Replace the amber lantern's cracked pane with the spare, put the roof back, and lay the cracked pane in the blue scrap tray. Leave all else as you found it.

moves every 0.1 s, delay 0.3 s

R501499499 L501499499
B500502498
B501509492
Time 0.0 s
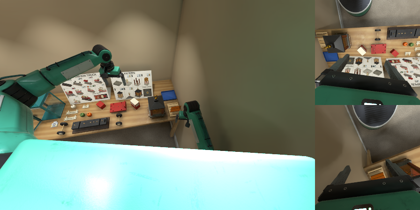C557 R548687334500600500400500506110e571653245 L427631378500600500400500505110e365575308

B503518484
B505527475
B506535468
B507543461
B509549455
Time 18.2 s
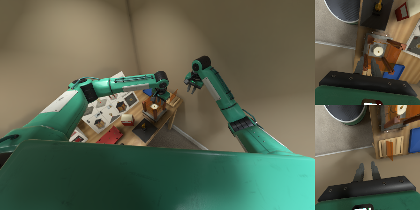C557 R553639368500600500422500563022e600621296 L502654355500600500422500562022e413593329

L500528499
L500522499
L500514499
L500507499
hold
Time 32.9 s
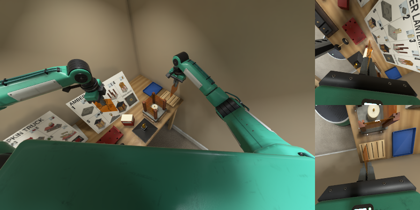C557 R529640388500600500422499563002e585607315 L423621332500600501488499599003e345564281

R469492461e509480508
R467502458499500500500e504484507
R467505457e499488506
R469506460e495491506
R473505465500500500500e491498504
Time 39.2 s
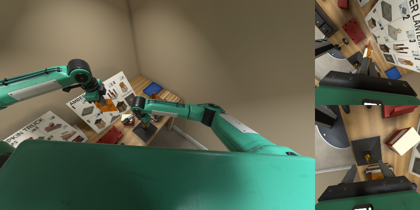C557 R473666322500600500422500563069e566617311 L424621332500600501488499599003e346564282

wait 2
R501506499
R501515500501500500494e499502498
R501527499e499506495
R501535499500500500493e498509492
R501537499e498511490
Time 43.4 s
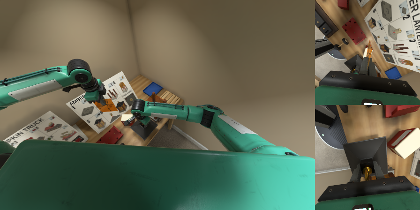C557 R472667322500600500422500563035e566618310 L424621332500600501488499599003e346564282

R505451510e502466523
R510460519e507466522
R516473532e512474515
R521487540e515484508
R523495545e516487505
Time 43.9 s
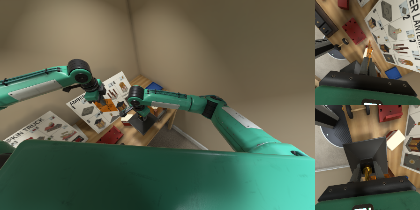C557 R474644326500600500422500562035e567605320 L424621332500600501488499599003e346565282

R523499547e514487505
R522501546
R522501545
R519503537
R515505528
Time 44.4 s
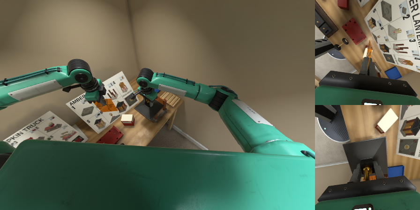C557 R485641350500600500422500562035e574597323 L423621332500600501488499599003e346564282

R509508516
R505509506
R502506500
hold
hold
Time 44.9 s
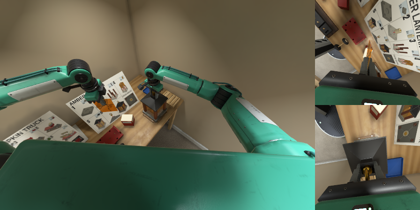C557 R491645363500600500422500562035e576596323 L423621332500600501488499599003e346564281

hold
R500500499
R500502499
R501504498
R501505498
R501505499500499500500
R501504499
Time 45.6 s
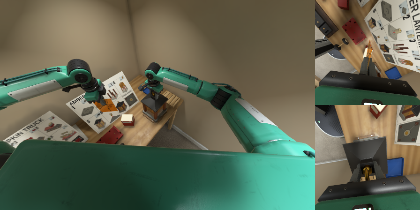C557 R491647363500600500422500562035e576597322 L423621332500600501488499599003e346564281

R501504499
R501504498
hold
R501498499
hold
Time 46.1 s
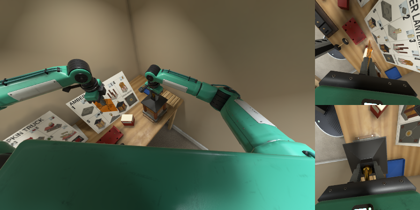C557 R491650363500600500421500562035e575599322 L423621332500600501488499599003e346564281

hold
hold
hold
hold
R501499499500500500525
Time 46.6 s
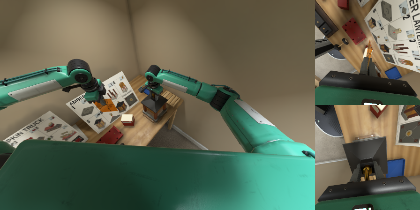C557 R491650363500600500421500562035e575599322 L423621332500600501488499599003e346564281

hold
hold
hold
R501496499 L503499501
R501490499 L507499505501501500500
R501479499 L513499513502503500500
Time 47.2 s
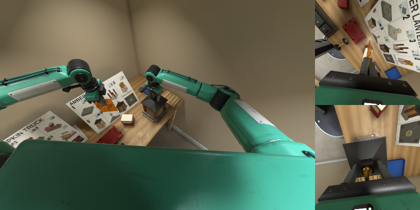C557 R491650363500600500421500562060e575598322 L423621332500600501488499599003e346564281

R502466499 L522499524504506499500
R501457499 L529500533505508498500
R501455499 L534500538506508498500
R505463499e502482507 L536500539507509498500
R513475499 L537500541507509499500
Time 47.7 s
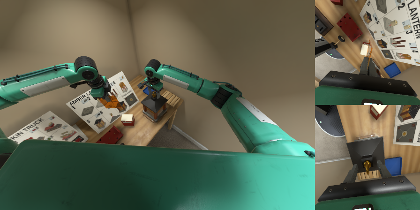C557 R491637363500600500421500562060e576594324 L432621342501600505496495600003e352567292

R525491500 L537500541507509499500
R538502501 L538500541507509498500e532504533
R549508503499501500500 L538499541507509498500
R554509503 L537499541507509498500
R556509503 L536500542507510498500
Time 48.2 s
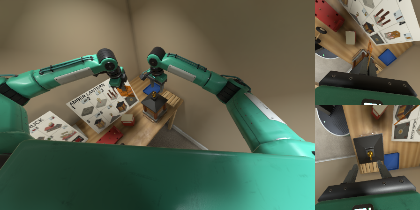C557 R498627363500600500421500562060e580589325 L448622362505599515510485598003e364571306

R556510503e542500482 L536501542507510498500
R554510503e540498481 L534505541508509498500
R555510503500501500500e538498479 L532512542508510498500
R554510503e535498479 L527520541508510498500
R551509503 L522527539507510498500
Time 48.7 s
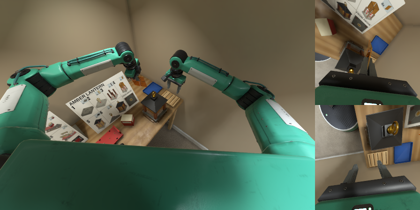C557 R528632366500600499422500562060e606590315 L468623386513596525527473592003e383574323

R542507502 L517534537507510497500
R528504501 L513537535507509497500
R515502500 L509540533508509498500
R505500500 L508541532508509498500e526518504
L508539531507509498500
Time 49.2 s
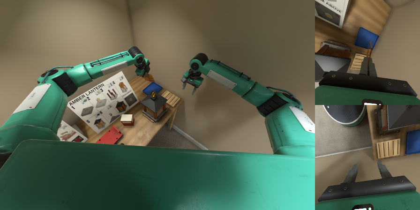C557 R551637368500600499422500563060e620589305 L479639407521592533541461582003e397582328

L508535529506508498500
L506530523505507499500
L504520515504504499500
L501511508503502499500
hold
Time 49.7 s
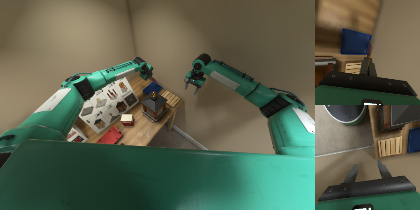C557 R552637368500600499422500563060e621589304 L484658423529588538552452571003e411591330

hold
hold
R500499499
hold
hold
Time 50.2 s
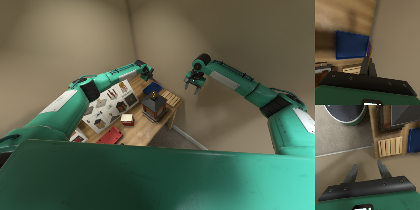C557 R553637368500600499422500563060e621589305 L484662425531586540553450568003e414593330

hold
hold
R499499499 L499498499
R498499499
hold
L499499498
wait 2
L500502500
L502507501
L504515502500501500500
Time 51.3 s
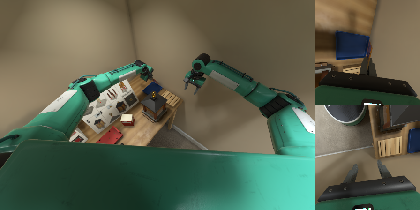C557 R552637368500600499422500563060e621589305 L484662425531586540553450568003e413593330

L506521504
L506525505501501500500
L507524505
L505520503
L503513502
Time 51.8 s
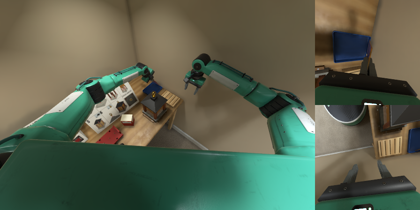C557 R552637368500600499422500563060e621589305 L487671427531587539554450568003e422597329

L501508501
L500506499500500500500
L500503498
hold
hold
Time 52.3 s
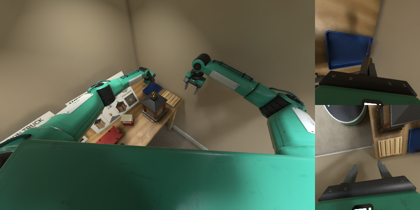C557 R552637368500600499422500563060e621589305 L488679429531586539554450568003e431600329

L499498498500500500540
L499498498500500500540
L500498498500500500540
L500499498500500500540
L499498498500500500540
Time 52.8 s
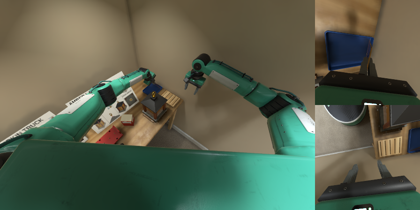C557 R552637368500600499422500563060e621589305 L488679429531587539554450568026e432600329

L499498498500500500540
L499498498500500500526
hold
L499499497
L497502495
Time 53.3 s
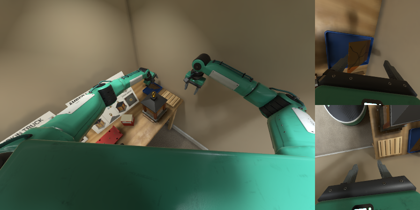C557 R552637368500600499422500563060e621589305 L488680429531587539554450568110e432600329

L495507493
L494511491
L493512490
L492512490
L492511490
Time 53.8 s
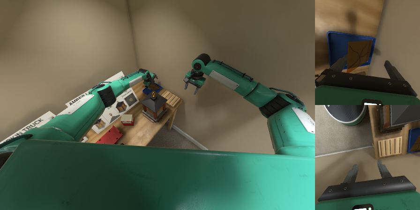C557 R552637368500600499422500563060e621589305 L487682428531587539554450568110e431601328

L494504490e492501498
L493496491
L494485492
L495477492
L498465496
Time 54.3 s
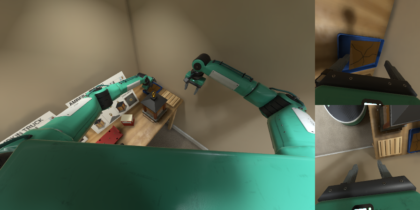C557 R552637368500600499422500563060e621589305 L484687423531587539554450568110e424603326

L500456499
L502448502
L502445503e489475509
L503447502e492475509
L502452502e495478507
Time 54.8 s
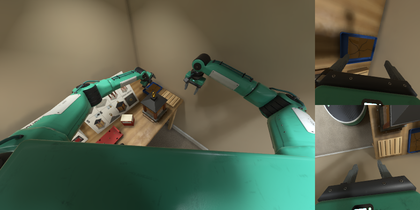C557 R552637368500600499422500563060e621589305 L483668422531587539554450568110e412596328

L501464501
L501476500
L501489499
R500499499
hold
